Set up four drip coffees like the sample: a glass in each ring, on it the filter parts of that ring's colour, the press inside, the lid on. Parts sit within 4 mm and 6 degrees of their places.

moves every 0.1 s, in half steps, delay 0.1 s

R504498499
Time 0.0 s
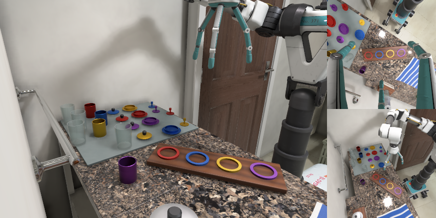C521 R541520412500600500560500420175t500404700i583548700m417548700e530458499

B504499500
B515496499
B529491499
B541487498
B550484498
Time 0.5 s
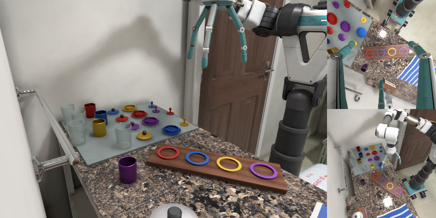C521 R534520409500600500559500420175t500404700i583548700m417548700e524458497

B556483497
B557483497
B553485497
B545487498
B534490499
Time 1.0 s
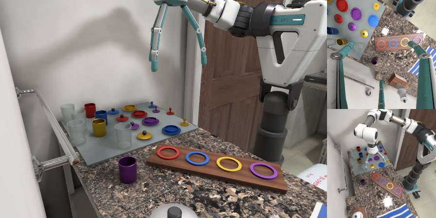C521 R502521401501600500558499419175t500404700i583548700m417548700e496459489

B521494499
hold
hold
hold
R502498499
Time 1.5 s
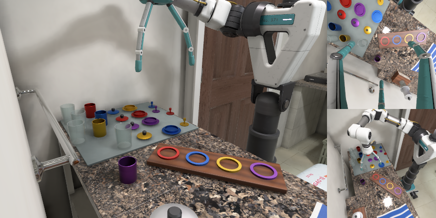C521 R496520398500600500558500419175t500404700i583548700m417548700e487458485

hold
hold
hold
hold
hold
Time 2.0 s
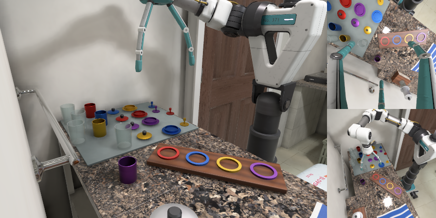C521 R496520398500600500558500419175t500404700i583548700m417548700e487458486

hold
R507498498498498499500
R518500489495492496500e499502504
R535502473486482490500e498502506
R557504454478472481500e498504508
R580500438466460474500e497504510
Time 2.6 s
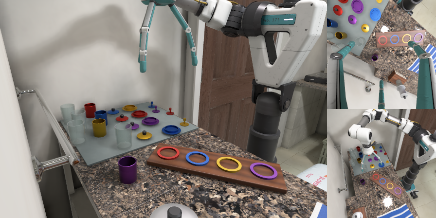C521 R499521395504600496563494423175t500404700i583548700m417548700e487458486

R599494423454454470500e498504514
R613482412445450467500e497504518
R617468405437452467500e497504518
R611452403430458467500e496506520
R595440402427468471500e496506522
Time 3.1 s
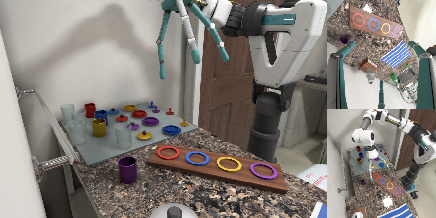C521 R521518377530590468579458455175t500404700i583548700m417548700e487458487

R575432407428478475500e496508522
R554430416432488483500e496508522
R532436426441496487500e494512519
R513446439450502492500e495510517
R503458453462506495500e496510515
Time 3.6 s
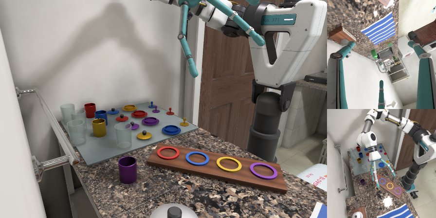C521 R535503357547562437575434492175t500404700i583548700m417548700e487458490

R499472468474506497500e496508513
hold
hold
hold
hold
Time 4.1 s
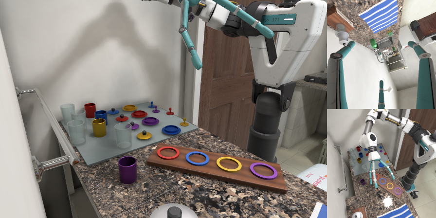C521 R534498351546551428574432499175t500404700i583548700m417548700e486458491

hold
hold
R507498498
hold
hold
R506496500
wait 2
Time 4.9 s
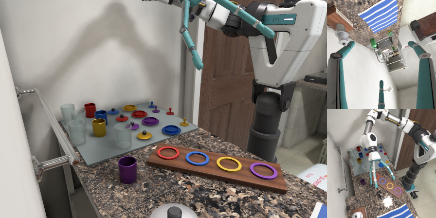C521 R535498351546551428574432499175t500404700i583548700m417548700e486458491

hold
hold
R501496496498500501500
R498492491494502500500
R493484481487506501500e498506508
R487478473479510500500e499504512
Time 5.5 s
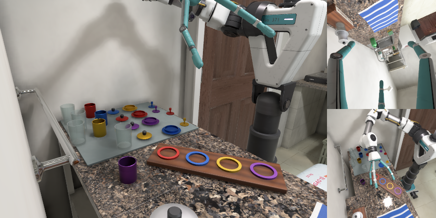C521 R534497350546550426574432500175t500404700i583548700m417548700e486458491

R475470466472516502500e498504514
R457470461469522506500e496510515
R435472458468530510500e495510517
R411482462469538514500e496510520
R388496470474546519500e496512522
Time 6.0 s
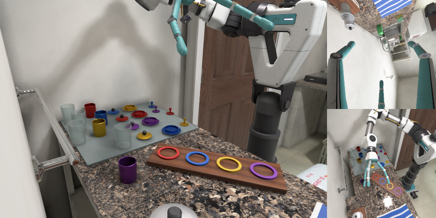C521 R525491342533535413576435503175t500404700i583548700m417548700e486459493

R365516484483554524500e495514524
R349540502494560529500e495514524
R339568524507564533500e495514524
R336592550521564537500e496514522
R340608577535562539500e498510522
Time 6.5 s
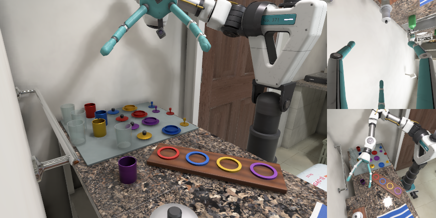C521 R492497340492530405583450477175t500404700i583548700m417548700e486460497

R355622600547556539500e498508520
R374626618555550534500e499506518
R399622627560544530500e497508516
R419610629560536524500e500502515
R442594621557528519500e500506508
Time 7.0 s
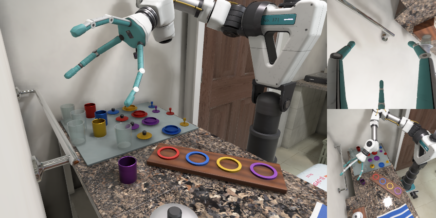C521 R461523364451551430576486436175t500404700i583548700m417548700e485462501

R459574605550522514500e500502508
R475554580538516511500e499504504
R487534552526510505500
R496516528
R501504511506502502500
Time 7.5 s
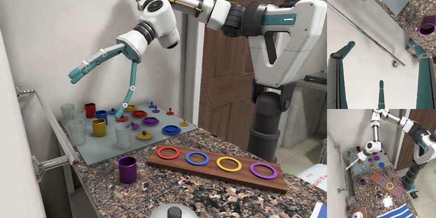C521 R453538383439564454567512427175t500404700i583548700m417548700e485463503

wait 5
R502496499
hold
hold
R498502506t500505500i495497500m505497500
R489510516502500499500t500511500i490495500m510495500e495526526
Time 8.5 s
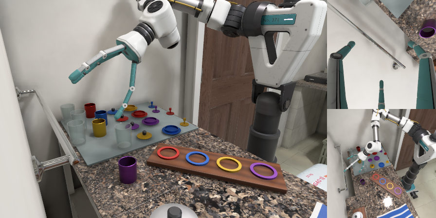C521 R453538384438564455567513427175t500404700i583548700m417548700e485463502

R477522531509496490500t500512500i490494500m510494500e494538542
R463530541518492480500t500511500i491495500m509495500e495540553
R455536549524488474500t500511500i491494500m509494500e501522548
R452540551530486469500t500511500i491494500m509494500
R452540551530484467500t500511500i491494500m509494500
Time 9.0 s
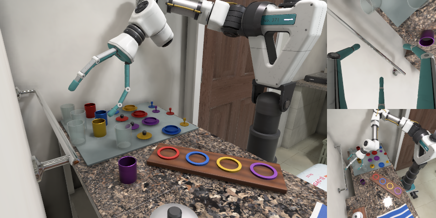C521 R447543391445573458571513430145t500422700i568539700m432539700e484468509

R452538551530486467500t500511500i490495500m510495500
R452538551530486467500t500511500i490495500m510495500
R452538551530488467500t500511500i490495500m510495500
R453540549532488468500t500511500i490494500m510494500
R453542549532488468500t500511500i490494500m510494500
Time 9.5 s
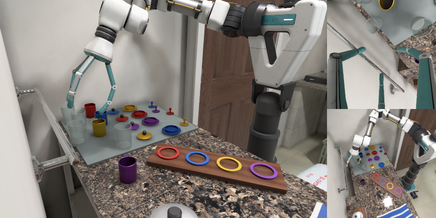C521 R438553403468590472580509440108t500440700i553531700m447531700e485465509

R453542547532488470500t500511500i490494500m510494500
R455544547532488470500t500512500i490494500m510494500
R455544547532490470500t500503500i496498500m504498500e491536416
R458542546529492473500t500508499i490494499m510494499e492540412
R468534539520494481500t500502500i497498500m503498500
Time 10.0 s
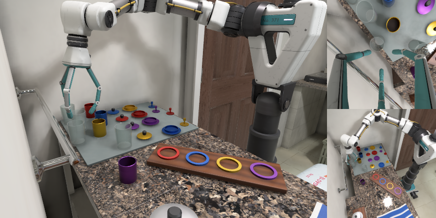C521 R429564414492599491586503449075t500457700i538522700m462522700e483469496

R479524529t500506499i494496499m506496499
R490510520t500499500i502501500m498501500
hold
hold
hold
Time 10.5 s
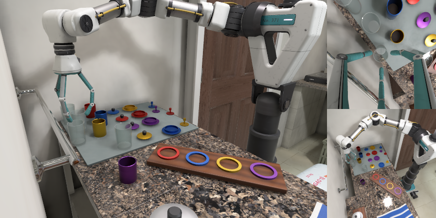C521 R424569421501600500587499451066t500460699i534519699m466519699e482474489

R502498499
hold
R502506499
R502518499
R502532499
R502540501
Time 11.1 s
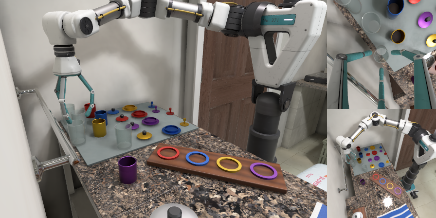C521 R424571420500600500587500451068t500460699i535520699m465520699e482474489

R504538501
R504532501
R504524499e499510487
R502516499501500502500e501508490
R502508499
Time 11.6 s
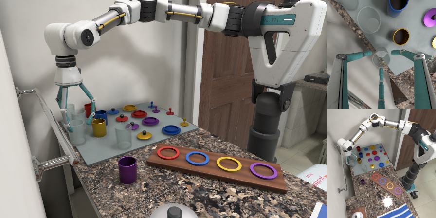C521 R424578421500600500587500451068t500460699i535520699m465520699e482478488

hold
hold
hold
Rt500502500i498499500m502499500
Rt500505500i496498500m504498500
hold
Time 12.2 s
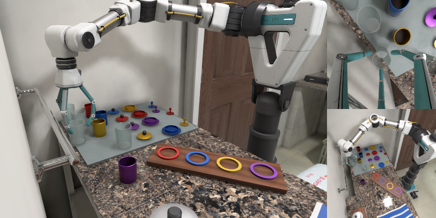C521 R424580420500600501587501451066t500461699i534519699m466519699e482478487

Rt500505500i496498500m504498500
Rt500505500i496498500m504498500
Rt500505500i496498500m504498500
Rt500499500i500500501m504498500
Rt500503499i496498499
Rt500509498i488493497m511493497
Rt500516496i480488494m519489494
R504494499t500517496i479487494m522487493
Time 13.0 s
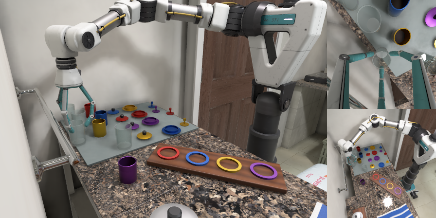C521 R424579420500600501587501451053t500468699i529517699m472516699e482478487

R504484499
R506468500i479488494
R511438499m520487494
R522414496e506460514
R549398489e510444524
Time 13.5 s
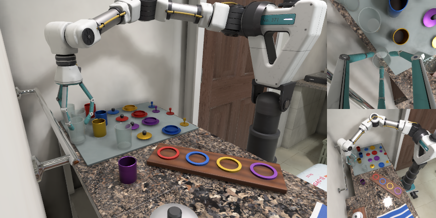C521 R424576420499600500587501451051t500469699i528516699m473516699e482476488

R578396481e513436529
R607412475e513442533
R625432470i482490495e513450529
R636456469501500498500e512460524
R641470466m519485494e512464516
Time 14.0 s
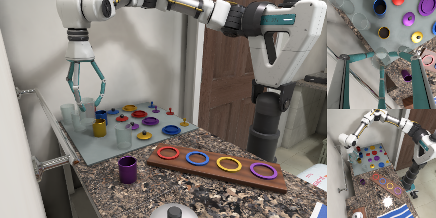C521 R439557416499600500587501451050t500469699i526515699m473518699e484464495

R645480465e510470507
R645484465e511472499
R645486465e511472491
R645490465i482491495m519484494e509476482
R645496465e510476474
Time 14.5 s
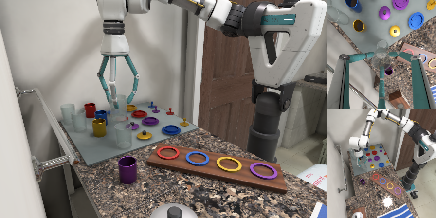C521 R468553409499600500587501451050t500469699i526516699m473517699e487456496

R643508466e510478465
R637528467
R625552470
R598572476
R567582484
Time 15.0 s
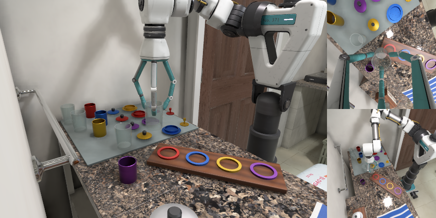C521 R496557402499600501587501451050t500469699i525516699m472517699e489452487

R540572493e491532473
R520554497i483490495m519483493
R511534499
R504520499
hold
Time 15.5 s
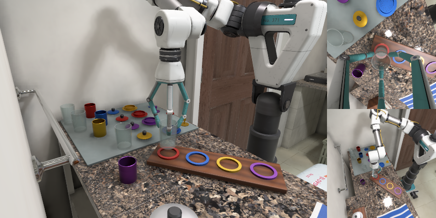C521 R505571400500600501587501451050t500468699i525516699m471516699e488458480

Ri485490495m520484493
hold
hold
R505508504
R505520506
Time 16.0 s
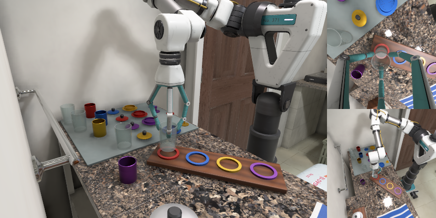C521 R505572400500600501587500451050t500468699i525516699m471516699e487459480

R505528506
R504526501499500502500t499516496i486490496
R504520499
R504514499
hold
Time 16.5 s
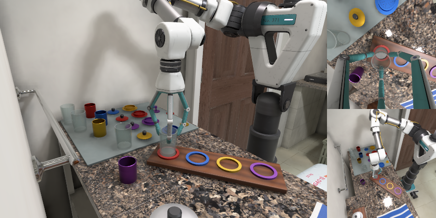C521 R505578401499600501587501451050t500468699i525516699m471516699e487461479

R504502501
Rt499517496i487491496m521485493
hold
hold
R502500499t499508498i493496498m510492497
Rt500499500i499500500m500499500
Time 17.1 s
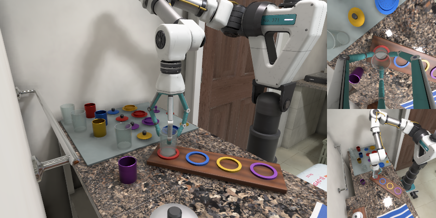C521 R505578401499600500587501451050t500468699i526515699m472516699e486462479

Ri500501500m499500500
Rt500499500i501501500m498501500
Rt500499500i502501500m498501500
Rt500498500i502501500m498501500
Rt500494500i507504500m495503500
hold
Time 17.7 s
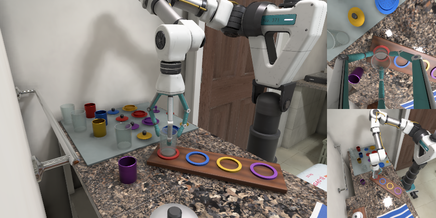C521 R505579401499600500587501451058t500464699i529517699m469518699e486462479

Rt500496501i505503501
hold
R502492501
R502484501
R500466500e504478514
R495444503
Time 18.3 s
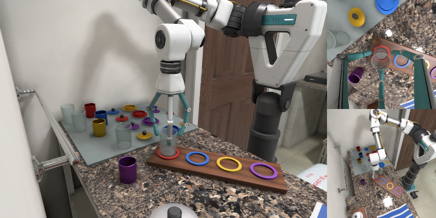C521 R505578401499600500587501451069t500459700i535521700m465520699e487462479

R474436509
R441446523
R409464534
R388478543e491510568
R383488545501500498500e490516562
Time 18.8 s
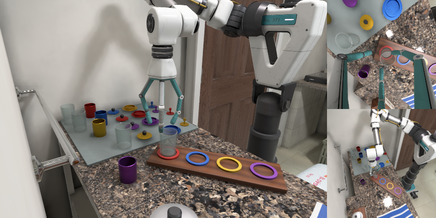C521 R497568404499600500587501451069t500459700i535521700m465520699e487458487

R383494545e493516554
R390500541e492522543
R404506537e492522533
R428512527e493520523
R453514518
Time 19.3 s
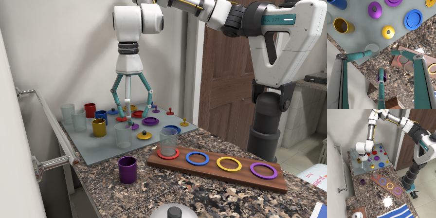C521 R473567413501600500587499451069t500459700i535521700m465520699e485461497

R476514510
hold
hold
hold
hold
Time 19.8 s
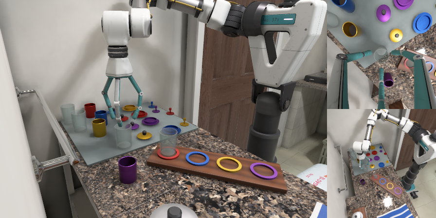C521 R466570415500600500587500451069t500459700i535521700m465520699e485463499

R504510499
R505524497498500501500e493528504
R505536497e489544509
R504538499e490544507
R502534501
R504526501
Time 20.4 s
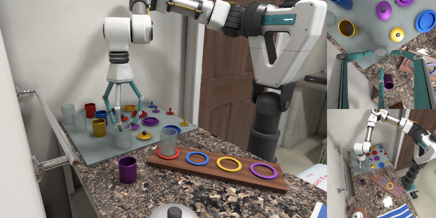C521 R467575415500600500587500451069t500459700i535521700m465520699e483468499

R502518499
R504512501
hold
hold
R502498499
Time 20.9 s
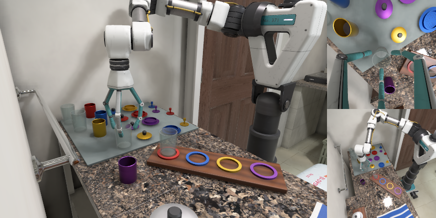C521 R466579415500600499587500451069t500459700i535521700m465520699e483471499

hold
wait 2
Rt500505500i496497500m504498501
hold
Rt500505500i496497500m504498500
Rt500505500i495497500m505497500
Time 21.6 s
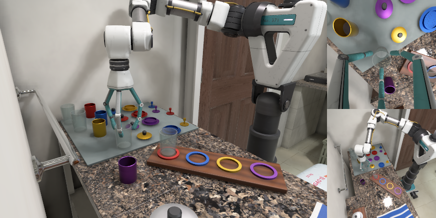C521 R466579415500600499587500451061t500463700i532518700m468518700e483471499

Rt500505500i495497500m505497500
Rt500506500i495497500m505497500
Rt500502499i498499499m502499499
Rt500508498i490494497m509495497
Rt500514496i482489495m517490495
Rt500518495i477486493m522487493
R504490499t500517496
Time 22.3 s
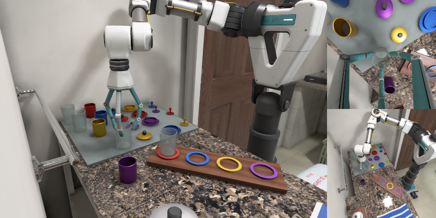C521 R466579415500600499587500451051t500468699i527516699m472516699e483471499

R504478499
R509454496
R521426493
R542404485500502500500e512454503
R569396476502508501500
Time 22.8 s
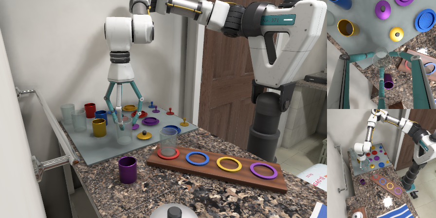C521 R468572414500600499587500451051t500469699i527516699m473517699e483468500

R593398466502514501500
R611410461502518501500
R622422458500522500500e520446468
R627432456500524500500e522446459
R632442453501524498500e525446451
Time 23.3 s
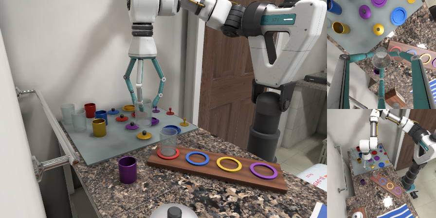C521 R488553407499600500581501442051t500469699i527516699m473517699e487457496

R637450452501524498500e525452443
R637470452501524498500e525458434
R637496452500524500500e526468424
R625534457501522498500e519490418
R604574463501516498500e511514418
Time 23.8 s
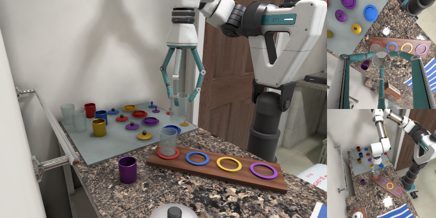C521 R515547397499600500570501428051t500469699i527516699m473517699e492446483

R574600475501510498500e500536429
R548610487e491548443
R527596493498502499500e488548461
R515572498e490538476
R508546500
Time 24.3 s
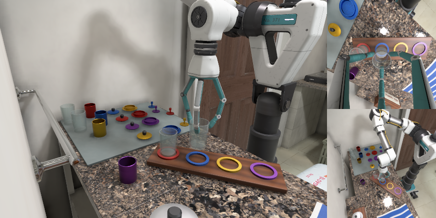C521 R527567393500600501565501424051t500469699i527516699m473517699e494451467

R506528500
R502516499
hold
hold
hold
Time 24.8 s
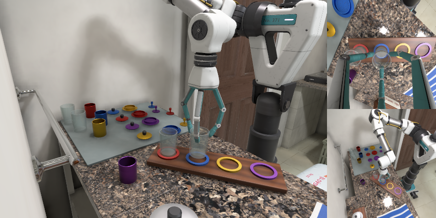C521 R528572393500600500565500424051t500469699i527516699m473517699e493455465

hold
R502506501
R501514502498500499500
R503520503
R504520501
R502518501
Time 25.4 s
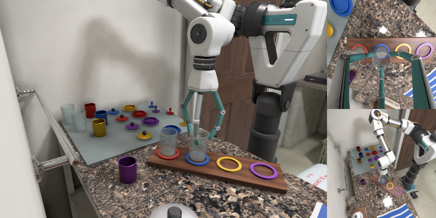C521 R527575393500600499565499424051t500469699i527516699m473517699e492457465

R502512499
R502506499
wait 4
R504500501
hold
hold
Rm521486494
